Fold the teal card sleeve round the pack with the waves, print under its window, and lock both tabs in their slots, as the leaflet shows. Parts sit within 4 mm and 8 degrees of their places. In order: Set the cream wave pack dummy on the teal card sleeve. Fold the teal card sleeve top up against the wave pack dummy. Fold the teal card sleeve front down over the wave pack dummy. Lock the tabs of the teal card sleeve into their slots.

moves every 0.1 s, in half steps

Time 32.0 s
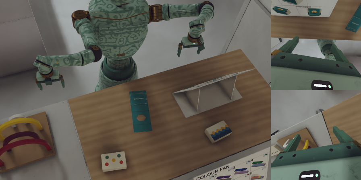C556 R401817465500600499598500519110e457787503 L593800518499600500402499482110e621768581

hold
R499494503 L499496503
R499486503e497492503 L499486503e497482505
R499472503e494484506 L499472503e496466508
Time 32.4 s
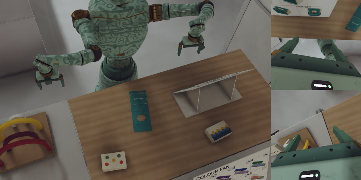C556 R401815465500600499598500519110e457786503 L593798518499600500402499482110e621767581

R499460503e490472509 L499460504e494456508
R499454503e491462511 L499454504e494452508
R501446502498500501500e491454511 L501444502e492444507
R501448502e491456511 L500446500e492446507
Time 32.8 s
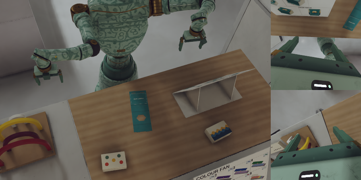C556 R401806465500600499598500519110e455778505 L593788519499600500402499482110e620756583

R498450501e489458510 L499450503497500499500e494448506
R498454501e488460508 L501456502e494452506
R501460502e492464509 L500460500500500500500e495456504
R501462502e492464509 L500460500e494456502
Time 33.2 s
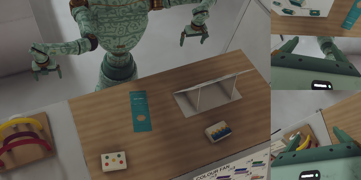C556 R401795465500600499598500518110e453769508 L593778519499600500402499482110e618745584

R500458500e490460507 L500458500e495454504
R500456500e490460507 L499456503e495454504
R498458501e490460507 L499458503e495454504
R500458500e490460507 L500456500e495454504
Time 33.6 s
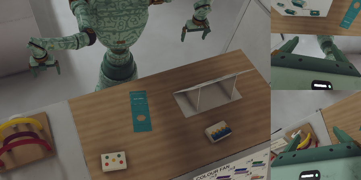C556 R401786465500600499598500518110e451761509 L593768519499600500402499482110e617735585

R500456500e492460507 L502456499e494452502
R500456500e492458507 L500456500e494452502
R500456500e492458507 L500456500e494452502
R498458501e491462505 L500458500e494454502
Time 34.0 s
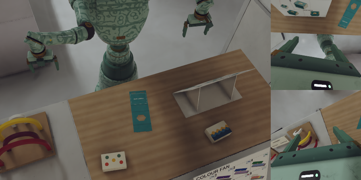C556 R401776465500600499598500519110e450752511 L593759518499600500402499482110e616725585

R500466500e491468505 L500464500e496460501
R500476500e493476504 L500474500500500500500e501466502
R500486500500500500500e494488502 L500486500e500480500
hold
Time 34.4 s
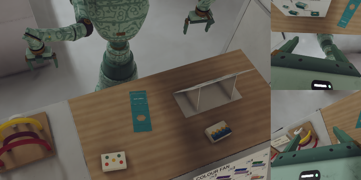C556 R401773465500600499598500519110e448747512 L593755518499600500402499482110e615718585

hold
hold
hold
L499498503
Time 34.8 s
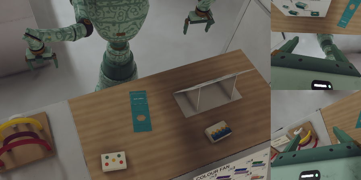C556 R401772465500600499598500519110e448747512 L593755518499600500402499482110e615718585

B501501498
B504504493
B507508485
B511512477
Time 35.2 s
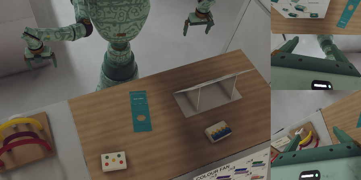C556 R399772466500600499599500515110e448747511 L592755513499600500401499485110e617718581

B514515471
B518518465
B521521459
B523524453
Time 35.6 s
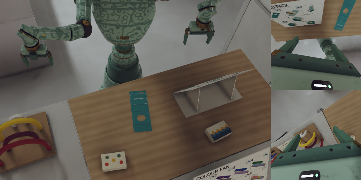C556 R394772470500600499600500504110e447747510 L591755495499600500400499496110e622718562

B525525450
B527527447
B528528445
B528528443
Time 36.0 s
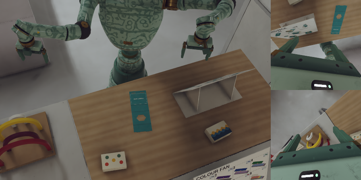C556 R386772477500600499599500488110e445747508 L585755470499600500401499512110e626718531

B528527445
B527527446
B526526448
B524524452
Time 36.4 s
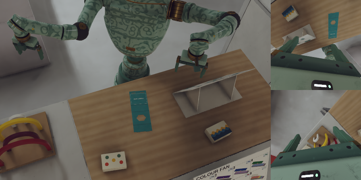C556 R380772484500600499596500473110e443747506 L575755447499600500404499528110e625718500

B522523457
B519520462
B515516469
B512512476
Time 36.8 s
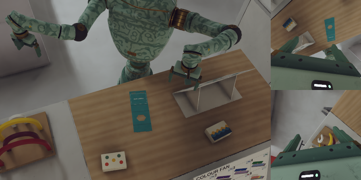C556 R376772490499600499593500463110e441747505 L566755432499600500407499538110e622718478

B509509483
B505505490
hold
hold
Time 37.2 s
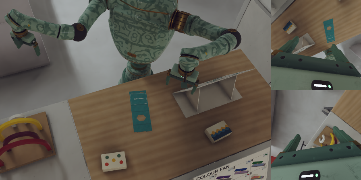C556 R375772492499600499592500460110e440747504 L564755428499600500408499540110e620718471

hold
hold
hold
hold
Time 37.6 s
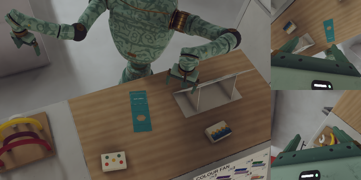C556 R375772492499600499592500460110e440747504 L564755428499600500408499540110e620718472

R499500503
R498500507505500503500
R493504511510498505500
R490506514515496508500
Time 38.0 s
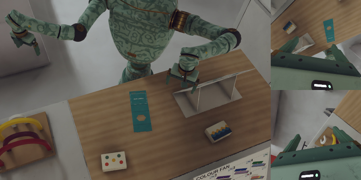C556 R374773493497600504592504461110e440748504 L564755429499600500408499540110e620718472

R488508521520496510500
R485508526525496513500e495536504
R482510529530494514500e492544507
R481510531537492516500e494548508
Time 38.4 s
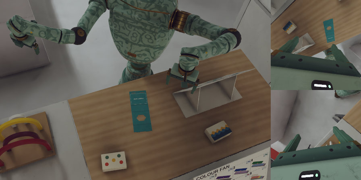C556 R371775499487596524592521467110e439755505 L564755429499600500408499540110e620718472

R481510531544492519500e494552508
R482508529548490520500e495556512
R485506530553488521500e495564516
R488502527558486523500e496568520
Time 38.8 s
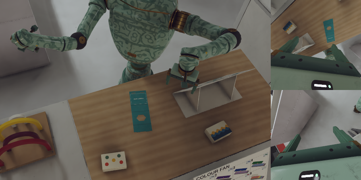C556 R367777505470578555589544487110e438767508 L564755429499600500408499540110e620718472

R490496522565486527500e496572527
R492480520569490532500e493568530
R495454516573494544500e490562533
R500418513576500560500e482554535
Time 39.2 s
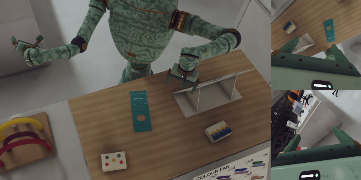C556 R366770508450528582573565522110e437781514 L564755428499600500408499540110e620718472

R516372503577506582500e471540539
R546330485577508608500e456526539
R588304459576508631500e444508541
R637314429581504648500e436496542
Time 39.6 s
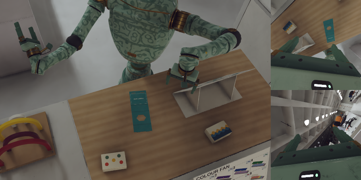C556 R379734503469443576510578562110e428787522 L564755429499600500408499540110e620718472

R681358398588498657500e431488545
R707436374595494657500e431480547
R715516366596490654500e436470542
R706584381591486645500e447462530
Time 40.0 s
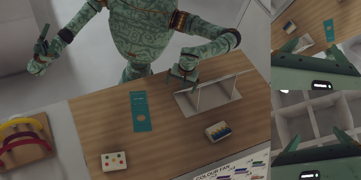C556 R422726477555420524454495589110e415783531 L564755429499600500408499540110e620718472

R696626410583482639500e457452516
R676640447568476634500e472440497
R652642483558470628500e485432480
R628640507551466626500e500426466
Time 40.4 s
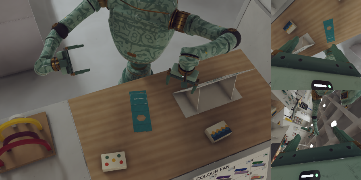C556 R459756467598492518483421559110e409772530 L564755429500600500408499540110e620718472

R598642525545468626500
R561642533538474624500
R526640534534480626500
R491630532527488622500
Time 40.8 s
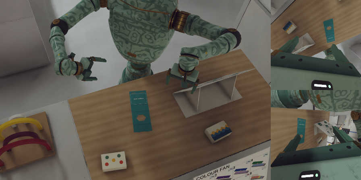C556 R470787474566563542551422537110e413758522 L564755429500600500408499540110e620718472

R461616527515492619500
R435594521506494616500
R418568512498496610500e535454472
R406544503491498604500
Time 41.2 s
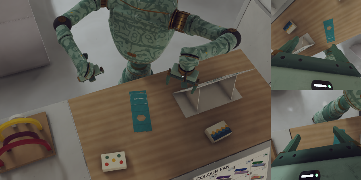C556 R455806478497589546592485536110e420746515 L564755429500600500408499540110e620718472

R403520493484498595500
R403500487480496588500
R408484483477494579500
R418470480477492571500
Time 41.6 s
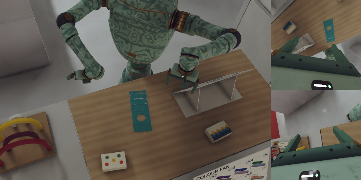C556 R434806475442575533581547536110e426737512 L564755429499600500408499540110e620718472

R426462478475492565500
R436458478476490556500
R450460481479490547500
R459462484483492537500
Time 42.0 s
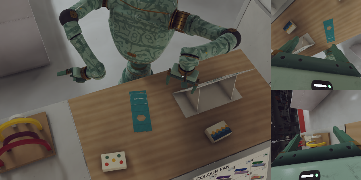C556 R421797470415550517553579529110e431731510 L564755429499600500408499540110e620718472

R469466487485492530500
R478472490488494523500
R486480494492496515500
R492488496495498510500
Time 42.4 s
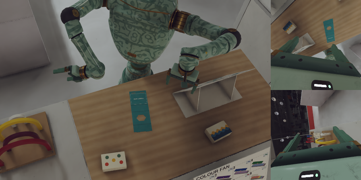C556 R416792468408538511539589524110e433728510 L564755429499600500408499540110e620718472

R496494499
hold
R501500502
hold
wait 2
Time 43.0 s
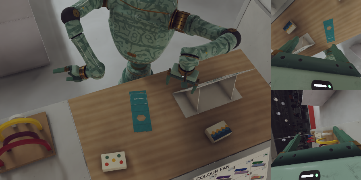C556 R416792468408537510538589524110e434727510 L564755429499600500408499540110e620718472

R500502481511472488492 L529536499500472500500
R502506460520444479484 L558572498500446500500
R504508453524434476500 L571586500500436500500
R506508454524432477492 L571584500500436500500
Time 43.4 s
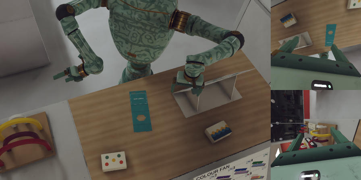C556 R416793461413548487537580546094e426726515 L574767428499600500400499510110e628725475

R506510454526430477500 L571586498500434500500
R509512457524430477493 L568584497500434500500
R512514458525430479500 L568584497500434500500
R515514462524428482492 L571586498499434498500
